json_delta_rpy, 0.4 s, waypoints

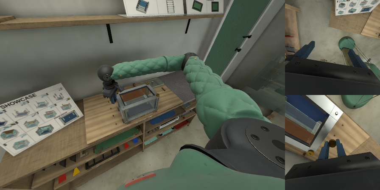R 615 -63 1061, 0 1 -100, -75 66 0, 23. L 496 602 1434, 0 0 -100, 0 -100 0, 110. Base. Head -27 43. Camera 134 -33 1534, 64 -33 -69, -45 -89 1

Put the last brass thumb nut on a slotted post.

{"right": {"position": {"x": -69.8, "y": -38.6, "z": 19.2}, "rotation": {"roll": -0.6, "pitch": 0.5, "yaw": 11.0}, "grip": 0.00}, "left": {"position": {"x": -0.6, "y": -0.1, "z": 0.3}, "rotation": {"roll": 0.0, "pitch": 0.1, "yaw": 0.0}}, "head": {"pan": 0.1, "tilt": 0.0}}
